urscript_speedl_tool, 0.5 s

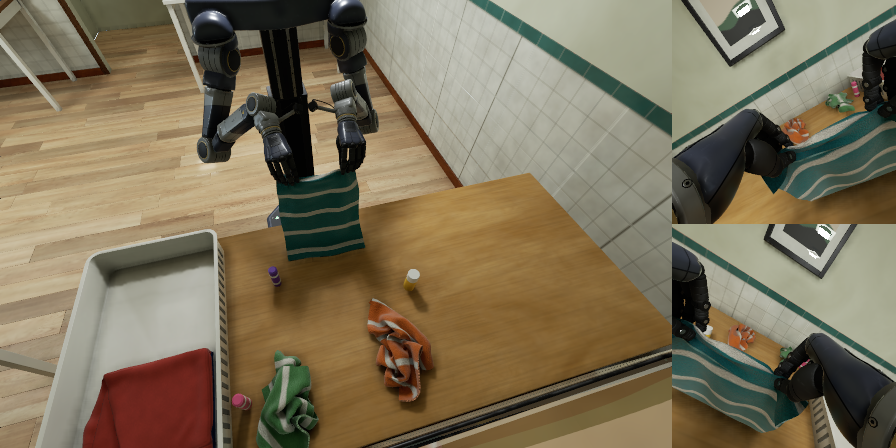R -131 636 640, 27 89 -36, 23 -42 -88, 2, tips 14 36 125, 21 51 126, 4 56 127, -13 48 122, -27 49 109. L 19 635 680, -6 89 -45, -24 43 87, 0, tips 20 -39 124, 22 -56 127, 4 -48 125, -13 -47 122, -28 -49 109. Base. Camera 1733, -1 80 59, 100 1 0

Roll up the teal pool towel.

speedl(in_tool([0.029, 0.014, -0.127, -0.22, 0.01, -0.03]), a=5) # right
rq_move(255) # right
set_thumb([0.000, 0.000, 0.000]) # right
set_index([0.000, 0.000, 0.000]) # right
set_middle([0.000, -0.002, 0.001]) # right
set_ring([0.000, 0.000, 0.000]) # right
set_little([0.000, 0.000, 0.000]) # right
speedl(in_tool([0.017, -0.015, -0.131, 0.19, 0.00, 0.04]), a=5) # left
rq_move(255) # left
set_thumb([0.001, -0.002, 0.000]) # left
set_index([-0.001, 0.003, -0.001]) # left
set_middle([0.000, 0.002, -0.001]) # left
set_ring([0.000, 0.000, 0.000]) # left
set_little([0.000, 0.000, 0.000]) # left
set_base([0.000, 0.000, 0.000])
